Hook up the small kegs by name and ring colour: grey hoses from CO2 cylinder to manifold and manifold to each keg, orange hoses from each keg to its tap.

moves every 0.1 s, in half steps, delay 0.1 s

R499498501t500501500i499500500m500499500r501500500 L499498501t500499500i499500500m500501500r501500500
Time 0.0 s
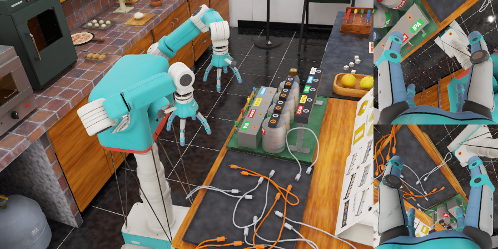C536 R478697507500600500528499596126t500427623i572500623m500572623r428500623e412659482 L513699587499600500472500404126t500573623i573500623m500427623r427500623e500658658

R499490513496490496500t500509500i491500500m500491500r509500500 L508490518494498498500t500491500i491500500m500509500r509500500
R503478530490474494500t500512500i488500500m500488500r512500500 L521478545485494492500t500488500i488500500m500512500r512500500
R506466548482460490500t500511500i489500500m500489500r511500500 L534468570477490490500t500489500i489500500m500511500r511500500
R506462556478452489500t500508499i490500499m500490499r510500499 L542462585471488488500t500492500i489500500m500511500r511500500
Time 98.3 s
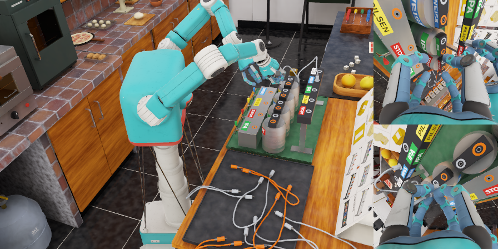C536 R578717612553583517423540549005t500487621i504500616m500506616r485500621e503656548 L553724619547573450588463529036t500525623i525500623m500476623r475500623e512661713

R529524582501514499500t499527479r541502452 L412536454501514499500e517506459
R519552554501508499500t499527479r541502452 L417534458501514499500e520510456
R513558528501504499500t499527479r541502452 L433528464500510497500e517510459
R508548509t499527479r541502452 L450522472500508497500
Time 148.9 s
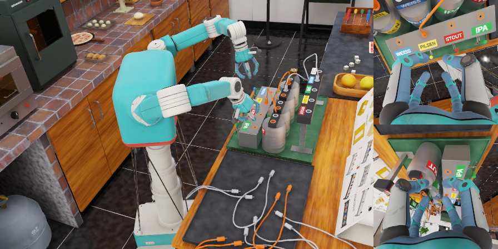C536 R540731563540586532468480593036t500475623i524500623m500525623r475500623e471664496 L544723631519597483495484401036t500525623i525500623m500475623r475500623e514690707

R497538476506508505500 L466512475514552502500
R497538479507508504500 L467512476514552502500
R499538480509508505500e500530482 L466514475514554502500
R499540477507508507500e502532483 L466514475513554503500
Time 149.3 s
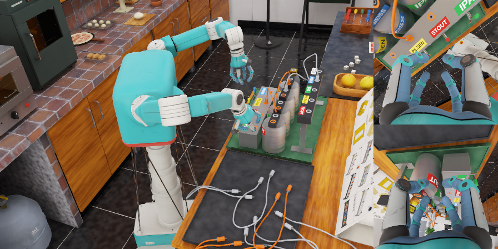C536 R540739558538586534475474593036t500475623i524500623m500525623r475500623e471669492 L536726626512599488457494410036t500525623i525500623m500475623r475500623e515691701

R499538477506506505500 L466512475513554503500
R497532482506506505500 L467512476510554504500
R498530485506506505500 L466512478509554505500
R498528485506506502500 L466514475509552505500
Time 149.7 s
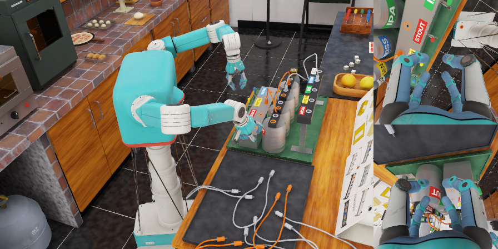C536 R540748553536586537481468593036t500475623i524500623m500525623r475500623e471674490 L529729621505600493424499435036t500525623i525500623m500475623r475500623e516692694

R499524486504504504500 L469514475509552505500
R498520487504504504500 L469512478506550505500
R498516490503504503500 L473508482505542507500
R499512492501504501500 L478506486503532505500e498490485
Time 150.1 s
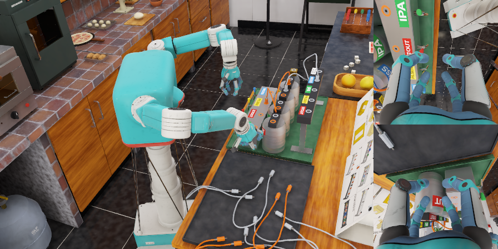C536 R540753551535585539485464592036t500475623i524500623m500525623r475500623e471676489 L523732616500600497406499465036t500525623i525500623m500475623r475500623e516694689

R500508494501502501500 L485502490501522501500e497482492
R497504497 L493500496e498490496
hold
hold
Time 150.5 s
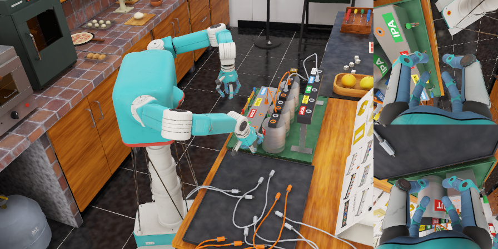C536 R540756549535585539487463592036t500475623i524500623m500525623r475500623e471677488 L520734614497600499402497481036t500525623i525500623m500475623r475500623e516692687

hold
L497496500 B500500497
B500500487
B500500471
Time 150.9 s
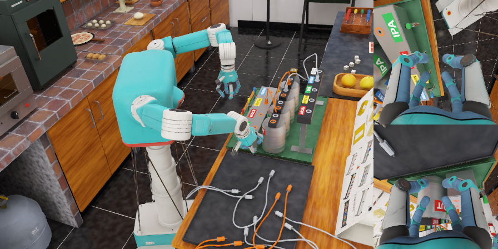C536 R540756549535585539487463592036t500475623i524500623m500525623r475500623e471677488 L520734614497600499402497481036t500525623i525500623m500475623r475500623e516692687

R494496498 B500499455
R496496496 L497498497 B500498444
L500498497501502501500 B500496437
B500495433
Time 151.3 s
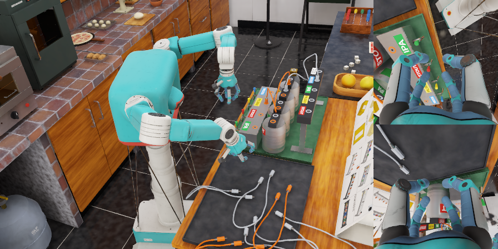C536 R526756533541585532503463593036t500475623i524500623m500525623r475500623e448677484 L517734600497600500400497499036t500525623i525500623m500475623r475500623e526692672

L499498499500500500500 B501492433
B500490438
B500488449
B499486459
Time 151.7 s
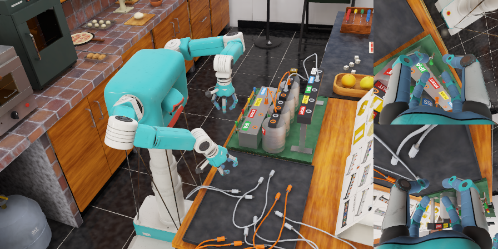C536 R508756517547585524521463591036t500475623i524500623m500525623r475500623e422677485 L512734585497600501402497518036t500525623i525500623m500475623r475500623e535692654

B499484473
L500498503 B498483487
hold
R497496503 L497496503
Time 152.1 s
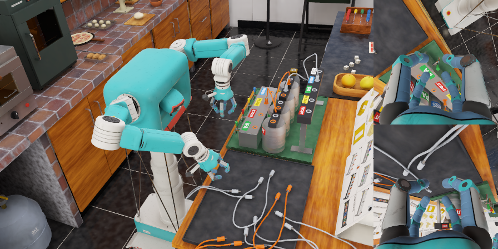C536 R503756514548585522525463589036t500475623i524500623m500525623r475500623e416677486 L511734582497600501403497523036t500525623i525500623m500475623r475500623e536692650

hold
hold
R500498500
hold
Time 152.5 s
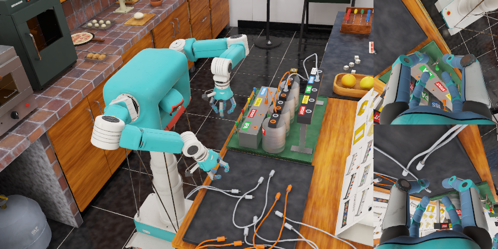C536 R503756514547585522525463590036t500475623i524500623m500525623r475500623e416677486 L511734582497600501403497523036t500525623i525500623m500475623r475500623e536692650

hold
hold
R511500499510508504500 B500500500
R524504497520518507500
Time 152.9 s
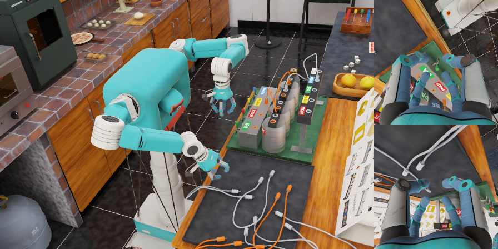C536 R504756514547585523528461588036t500475623i524500623m500525623r475500623e417677486 L511734582497600501403497523036t500525623i525500623m500475623r475500623e536692650

R534508492530526511500
R541510493536530513500
R544510493538532518500
R544510493537532519500
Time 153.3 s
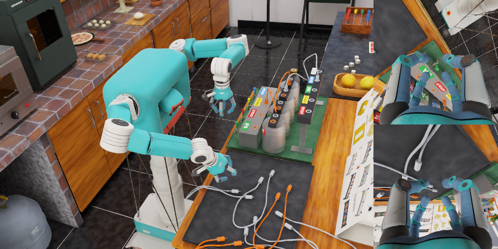C536 R513758513544583535550445567036t500475623i524500623m500525623r475500623e425682485 L511734582497600501403497523036t500525623i525500623m500475623r475500623e536692650

R544510493538532520500
R544510493538532520500
R544510493538532523500
R545510494536530526500
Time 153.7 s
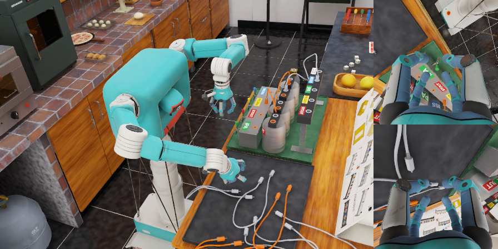C536 R521761512541578546570440539036t500475623i524500623m500525623r475500623e432688485 L511734582497600501403497523036t500525623i525500623m500475623r475500623e536692650

R544514496533528526500
R543516500530526524500
R536524511522518517500
R528528520512510511500
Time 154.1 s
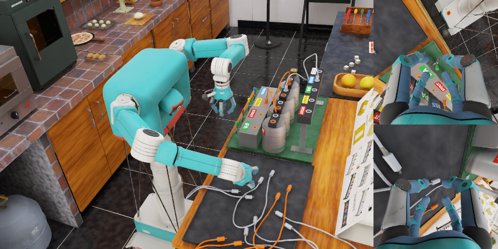C536 R532765512537573558586450508036t500475623i524500623m500525623r475500623e447697489 L511734582497600501403497523036t500525623i525500623m500475623r475500623e536692650

R514518515
R503504505500502500500
hold
hold
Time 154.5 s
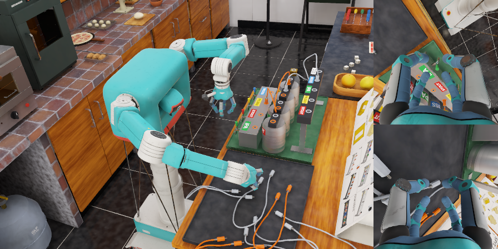C536 R534768514537572559587451505036t500475623i524500623m500525623r475500623e449699490 L511734582497600501403497523036t500525623i525500623m500475623r475500623e536692650

R518506513
R537516525
R543526530499502501500
R538528526
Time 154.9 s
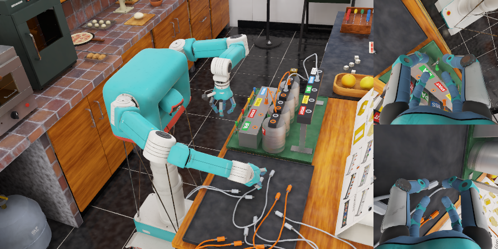C536 R540771517537572558587451505036t500475623i524500623m500525623r475500623e453702492 L511734582497600501403497523036t500525623i525500623m500475623r475500623e536692650

R522524517
R506516505
R500508500
hold
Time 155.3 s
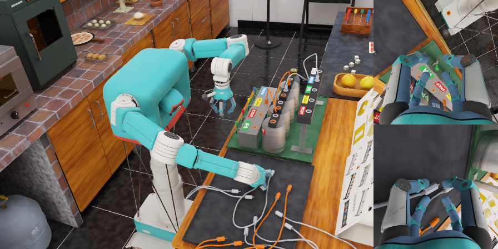C536 R544776520537573558588452505036t500476623i524500623m500525623r475500623e459706496 L511734582497600501403497523036t500525623i525500623m500475623r475500623e536692650

Rt500499501
hold
Rt500503501i497500500m500496500r504500500
R499502501t500511500i489500500m500488500r511500500
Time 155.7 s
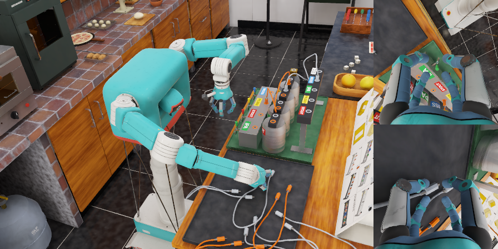C536 R544776520537573558588452505036t500476623i524500623m500525623r476500623e459706496 L511734582497600501403497523036t500525623i525500623m500475623r475500623e536692650

R499506501t500512500i489500500r512500500
R499504501t500508497i490500496m500489496r510500496
R497504503t500518489i475500483m500474483r526500483
R497504503t500528477i465500467m500464466r539500464
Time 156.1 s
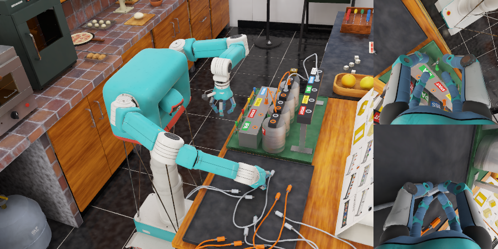C536 R544777520537573558588452505015t500485623i513500621m500513621r483500623e459707496 L511734582497600501403497523036t500525623i525500623m500475623r475500623e536692650

Rt500531473i467500465m500467465r541500458
Rt500531473i471500470m500470469
hold
hold
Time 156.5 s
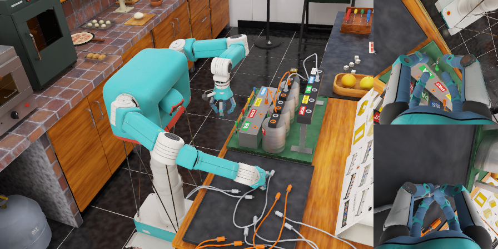C536 R544777520537573558587452505005t500486621i505500615m500505616r486500621e460707496 L511734582497600501403497523036t500525623i525500623m500475623r475500623e536692650

hold
hold
R494476495 L498500514504486501500
R490450491499498499500 L497504527506472502500
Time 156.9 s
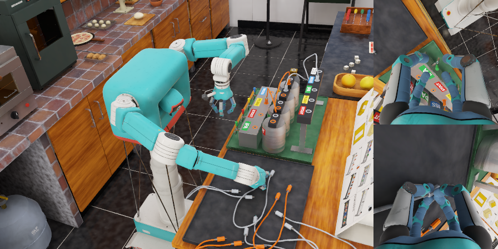C536 R544777520537573558588452505005t500486621i504500615m500505616r486500621e460707496 L511734582497600501402496521036t500525623i525500623m500475623r475500623e536692650

R493426502494494492500t500527479i475500478m500475477r537500467 L497508540509462502500
R496414520489490488500t500522484i481500485m500480484r532500475 L496510547510454504500
R503410545485484481500 L496512550513450503500
R510414565479478476500 L497512551514448502500
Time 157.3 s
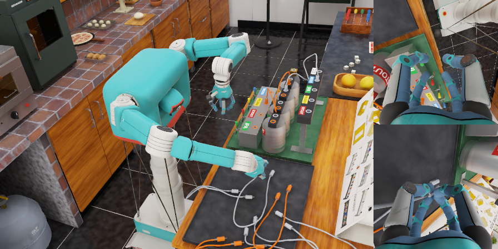C536 R543761522539573556583446512005t500486621i505500615m500505616r485500621e456697494 L510736591493600507401494490036t500525623i525500623m500475623r475500623e539692655

R512416574477476474500 L496512553516448500500
R512416574474476475500 L496512553516448500500
R510416573474476475500 L495512551516448500500
R512418574476476476500 L495512551517448499500
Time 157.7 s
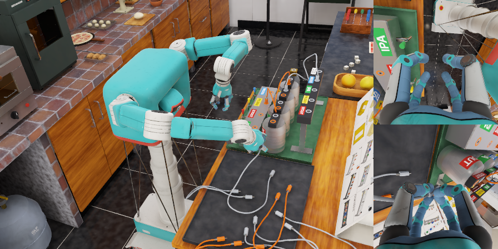C536 R546741539545575549565435540006t500486621i505500615m500505616r485500621e455679500 L510740604487598516415498447036t500525623i525500623m500475623r475500623e542692664

R512418574475476477500 L497512551517450496500
R512418574475476477500 L497512551518450495500e505488534
R510418576473476479500 L496512550518450495500
R512418574472476478500 L496510550519450493500
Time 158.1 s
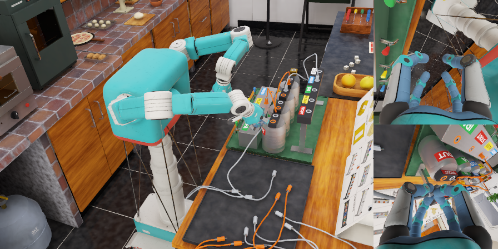C536 R549724556549576542544436563006t500486621i505500615m500505616r485500621e457666509 L509743615483596524441510420036t500525623i525500623m500475623r475500623e543691671

R513418573472474478500 L497510548519454493500
R513420573472474480500 L497510543517458493500
R510424570473478482500 L496508534512466495500
R508430563475480483500 L496504526510476495500
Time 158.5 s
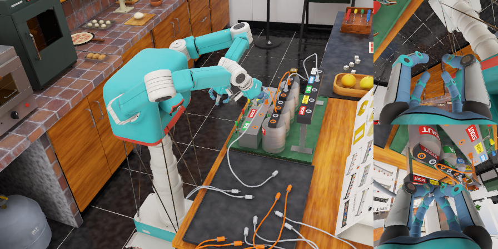C536 R552707571554577535522447582006t500486621i505500615m500505616r485500621e459656522 L509746625479593530470523407036t500525623i525500623m500475623r475500623e544690678

R506444551481484488500 L498500514505488497500
R505460534487488491500
R503478518491494495500
hold
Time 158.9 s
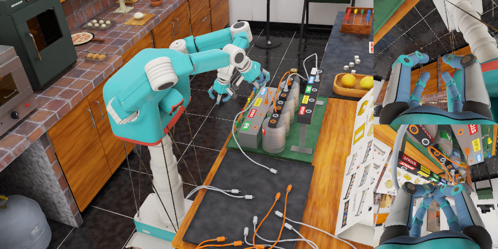C536 R554698579556577532511455589006t500486621i505500615m500505616r485500621e460653528 L509746627479593531475526407036t500525623i525500623m500475623r475500623e544690679

hold
hold
hold
hold
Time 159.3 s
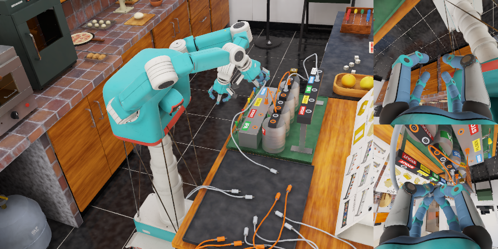C536 R554698579556577531510456589006t500486621i505500615m500505616r485500621e460652530 L509746627479593531475526407036t500525623i525500623m500475623r475500623e544690679

hold
hold
hold
hold
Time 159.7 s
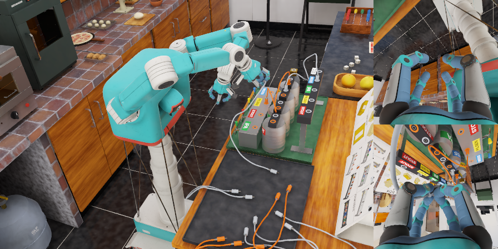C536 R554698579556577531510456589006t500486621i505500615m500505616r485500621e460652530 L509746627479593531475526407036t500525623i525500623m500475623r475500623e544690679

hold
B500500498
B500500492
B499500483
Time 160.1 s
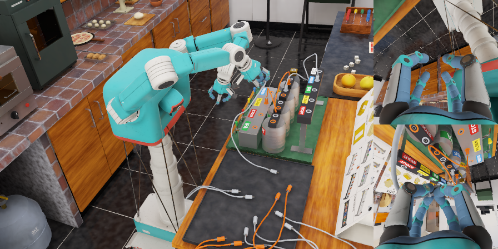C536 R554698579556577531511456589006t500486621i505500615m500505616r485500621e460652529 L509746626479593531475526407036t500525623i525500623m500475623r475500623e544690678

B498500472
R494496500 B498499463
R496496499 B497498456
L500498497 B497496450
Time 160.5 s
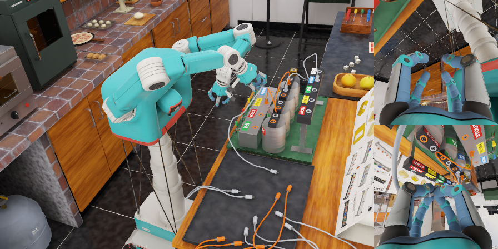C536 R548698569559577525519456588006t500486621i505500615m500505616r485500621e450652528 L508746620482593533466526410036t500525623i525500623m500475623r475500623e548690669

B497495442
R499498499 B496493436
B496491431
B496489425
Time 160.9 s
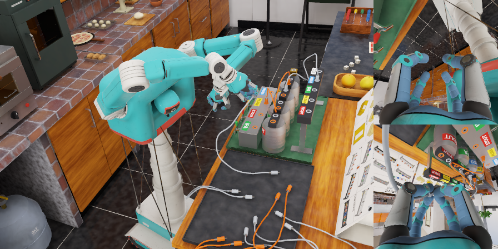C536 R535698551563577514535456583006t500486621i505500615m500505616r485500621e432652529 L506746609488593536450526417036t500525623i525500623m500475623r475500623e554690649

R500498497 B496486421
B496484416
L499498499 B497482413
B498479410
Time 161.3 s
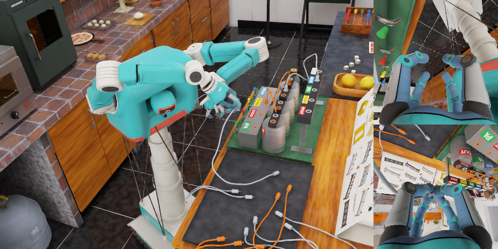C536 R516698532564577500552456573006t500486621i505500615m500505616r485500621e410652533 L499746595496593538433526430036t500525623i525500623m500475623r475500623e555690624

B499477410
B500474416
B499472422
B499469431
